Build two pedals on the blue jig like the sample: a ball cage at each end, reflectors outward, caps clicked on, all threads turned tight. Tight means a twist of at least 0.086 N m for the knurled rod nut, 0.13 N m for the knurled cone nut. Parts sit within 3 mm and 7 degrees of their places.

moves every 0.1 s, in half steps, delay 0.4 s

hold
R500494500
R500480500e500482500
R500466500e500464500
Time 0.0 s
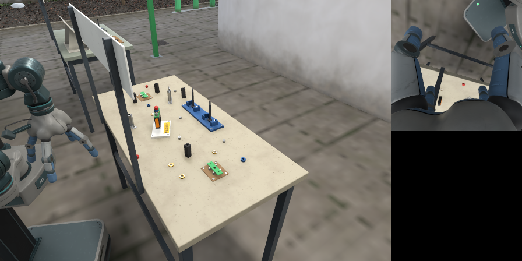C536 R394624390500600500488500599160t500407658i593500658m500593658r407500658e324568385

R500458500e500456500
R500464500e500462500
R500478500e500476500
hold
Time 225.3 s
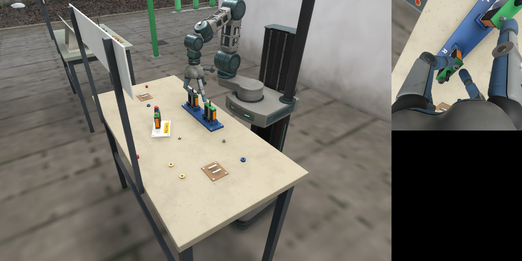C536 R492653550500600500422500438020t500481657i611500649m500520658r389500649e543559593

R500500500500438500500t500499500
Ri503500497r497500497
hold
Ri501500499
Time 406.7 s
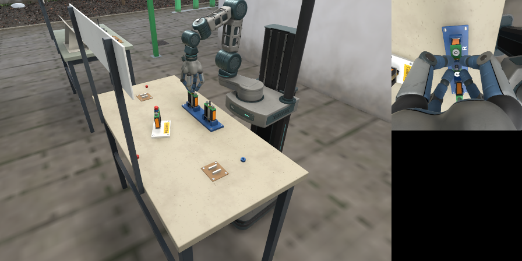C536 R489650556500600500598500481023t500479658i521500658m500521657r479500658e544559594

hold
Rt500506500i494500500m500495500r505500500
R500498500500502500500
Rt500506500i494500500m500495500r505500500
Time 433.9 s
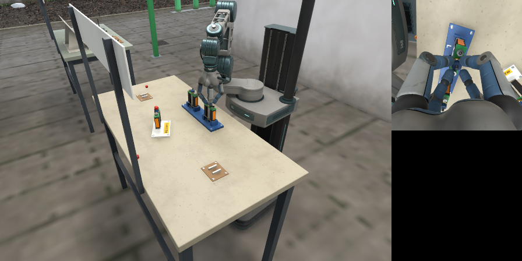C536 R511650520500600500401500486022t500479658i521500658m500521657r479500658e533560585

R500500500501390501500
R500500500501390499500
R500500500501390499500
R500500500500390500500
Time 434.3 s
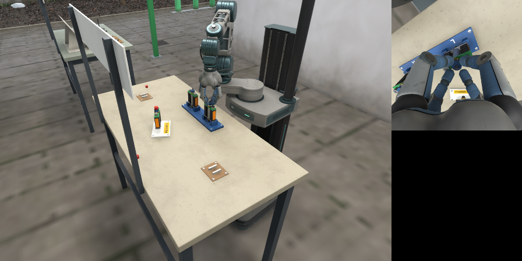C536 R511650520500600499443500418022t500479658i521500658m500521657r479500658e533560585

R500500500499390501500
R500500500500390500500
R500500500500390500500
R500500500500390500500
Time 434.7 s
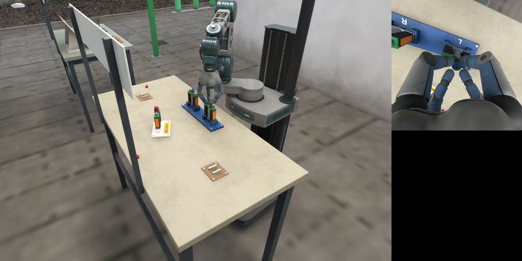C536 R511650520500600500531500405022t500479658i521500658m500521657r479500658e533560584

R500500500500390500500
R500498500500390500500
R500500500499390501500
R500500500499390501500
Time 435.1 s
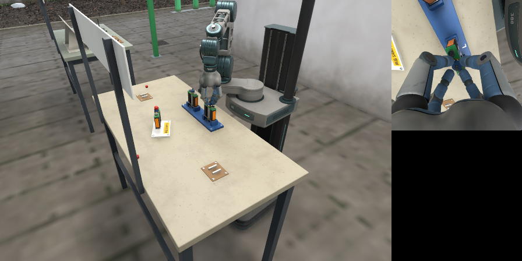C536 R511650520500600500591500458022t500479658i521500658m500521657r479500658e533560584

R500500500500390500500
R500500500500398500500
R500500500500436500500
R500500500500476500500
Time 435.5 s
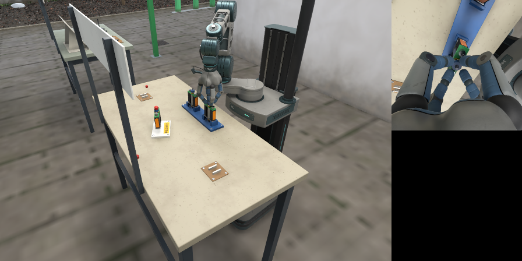C536 R511650520500600500596500528022t500479658i521500658m500521657r479500658e533560585

hold
hold
Rt500506500i494500500m500495500r505500500
hold
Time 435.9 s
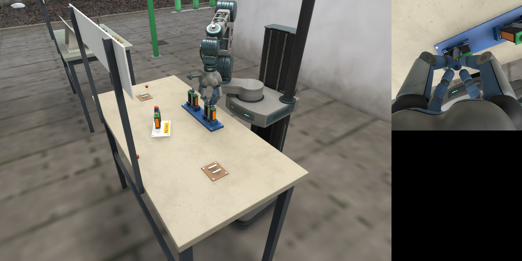C536 R511650520500600500557500582022t500479658i521500658m500521657r479500658e533560585

R500500500500502500500t500506500m500495500r505500500
Rt500502499i498500499m500499499r502500499
R501500501500502500500t500506496i491500495m500492495r509500495
R501500501500510500500
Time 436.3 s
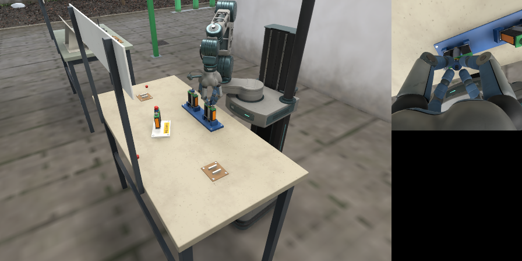C536 R511650520500600500555500583016t500483658i518500658m500518658r482500658e533560584

R500500500500546500500t500507497i490500495m500491496r509500496
R500502500500586500500i493500497
R500504500500606500500t500504499i494500498m500495499r505500498
R501504501500612500500i493500497m500493497r506500497e496496496
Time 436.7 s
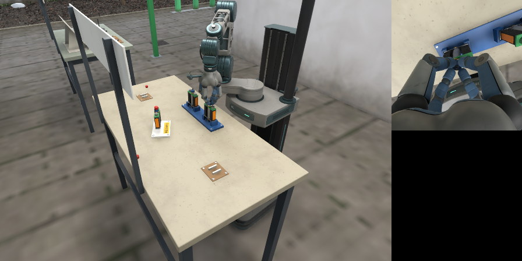C536 R511649520500600500557500582011t500485657i516500657m500515656r485500657e533560585

R501504501501612499500t500504498i492500496m500492496r507500497
R501504501501612499500t500505497i491500495m500491495r508500496
R500504500501612499500t500506497i490500495m500490494r509500495
R500504500500612500500i489500495m500488494r510500495
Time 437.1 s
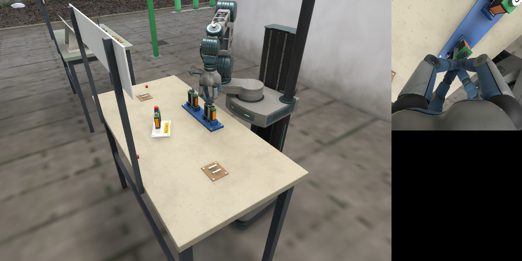C536 R511649520500600499594501534004t500489656i512500655m500512655r489500655e533560585

R500504500500612500500t500507497i488500494m500487493r511500494
R500504500500612500500t500508496i487500493m500486492r512500493
R500504500500610500500t500509495i486500492m500485491r513500492
R500504500500610500500i485500491m500484490r514500492
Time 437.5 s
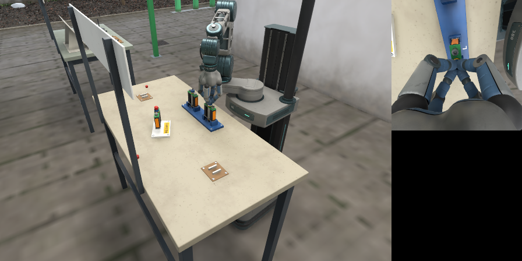C536 R511649520500600500583500445004t500489655i511500655m500512655r489500655e533560585

R500504500500612500500t500510494i484500490m500483489r516500490
R500504500500612500500t500511494i482500489r517500490
R500504500499612499500t500512493i481500488m500482489r518500489
R500504500499612499500i480500488m500481488r519500488e497494497
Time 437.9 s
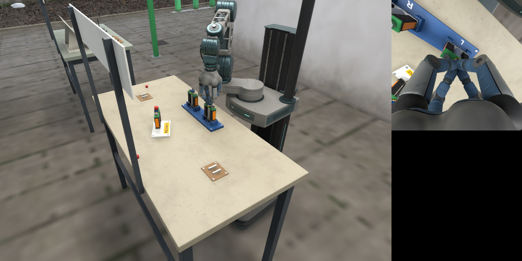C536 R511649520499600500527500404003t500489656i511500655m500512655r489500655e533560585

R500504500500612500500t500513492i479500486m500480487
R500502500500612500500
R500502500500612500500
R500502500500612500500
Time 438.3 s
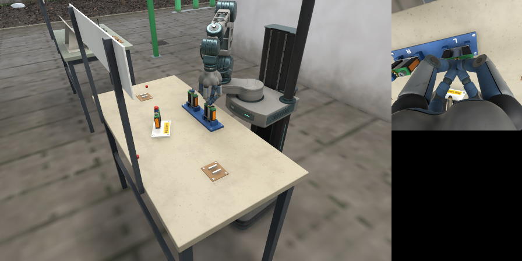C536 R511649520500600500448500415003t500489655i511500655m500512655r489500655e533560585

R500502500500612500500
R500502500500610500500
R500502500500610500500
R500502500500610500500
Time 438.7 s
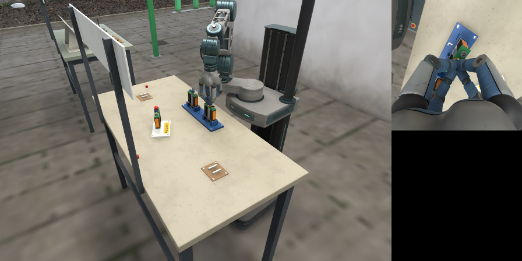C536 R511649520500600500402500480003t500489655i511500655m500512655r489500655e533560585

R500502500500610500500
R500502500499610501500
R500502500500610500500
R500502500500604500500
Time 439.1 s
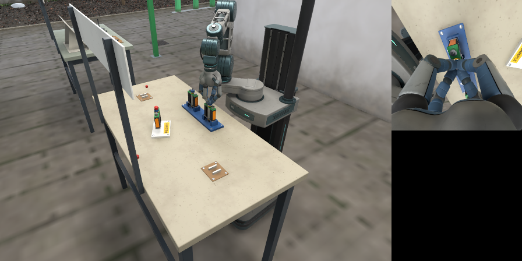C536 R511649520500600500419500558003t500489655i511500655m500512655r489500655e533560584

R500502500500566500500
hold
hold
R500502500500500500500
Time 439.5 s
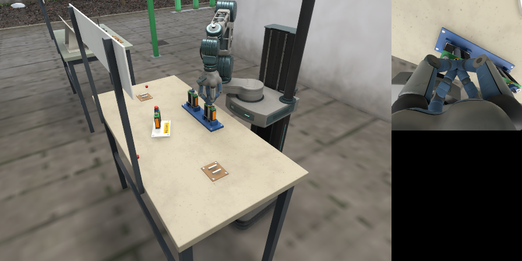C536 R511649520500600500487500599003t500489655i511500655m500512655r489500655e533560585

hold
Rt500513493i480500487
Rt500508495i486500491m500486492r513500492
R500504500500498500500t500498499i499500498m500499498r500500498
Rt500491502i509500502m500508502r491500502
R500504500500490500500t500490503i510500503m500510503r489500503
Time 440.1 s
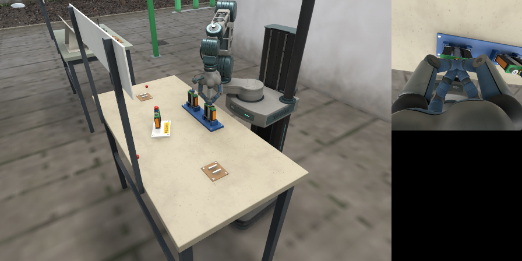C536 R511649520500600500507500600003t500489655i511500655m500512655r489500655e533560585

R500502500500452500500t500489503i511500503m500511503r489500503
R500500500500412500500t500495501i509500502m500509503r495500502
R500500500500392500500t500499500i503500501m500503501
R500500500500390500500i499500500m500499500r501500500
R500500500500390500500t500502500
R500500500500390500500t500501500
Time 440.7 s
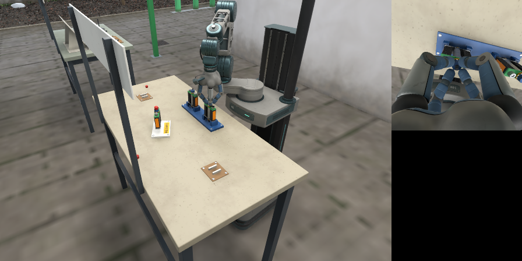C536 R511650520500600500492500600021t500480658i519500657m500519657r480500657e533560584

R500500500500390500500
R500500500500390500500
R500500500500390500500
R500500500500390500500
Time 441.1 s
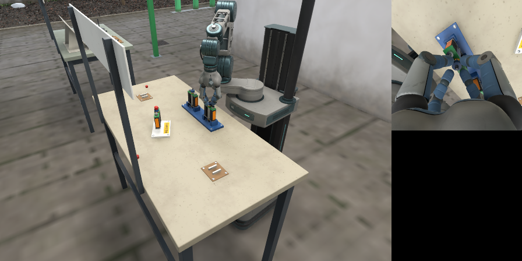C536 R511650520500600500422500563024t500479658i522500658m500522658r479500658e533560584

R500500500500390500500
R500500500500390500500
R500500500500390500500
R500500500500390500500
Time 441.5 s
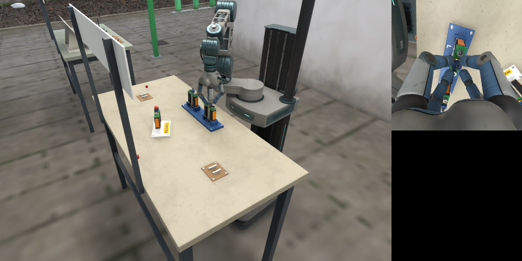C536 R511650520500600500403500476023t500479658i521500658m500521658r479500658e533560585

R500500500501390501500
R500500500501388501500
R500500500500388500500
R500500500500390500500
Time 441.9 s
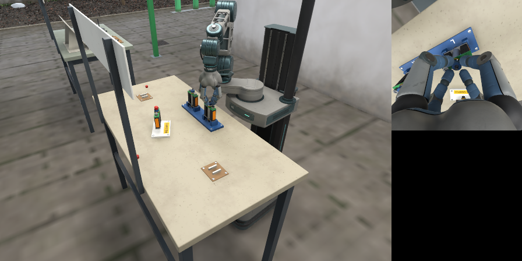C536 R511650520500600499443500418023t500479658i521500658m500521658r479500658e533560585

R500500500500390500500
R500500500501390501500
R500500500501390501500
R500500500500390500500
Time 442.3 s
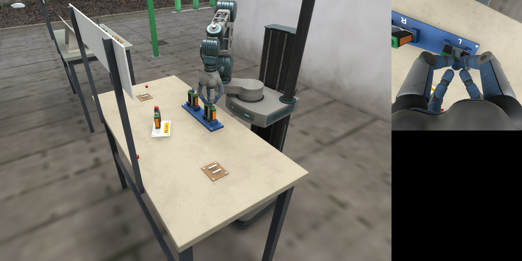C536 R511650520500600500532500405023t500479658i521500658m500521658r479500658e533560585

R500500500500390500500
R500500500500390500500
R500500500500390500500
R500500500500390500500
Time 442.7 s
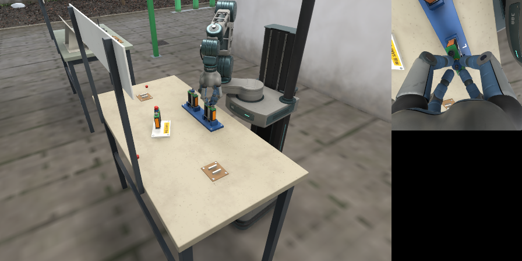C536 R511650520500600500591500459023t500479658i521500658m500521658r479500658e533560584

R500500500500390500500
R500500500500398500500
R500500500500436500500
R500498500500476500500
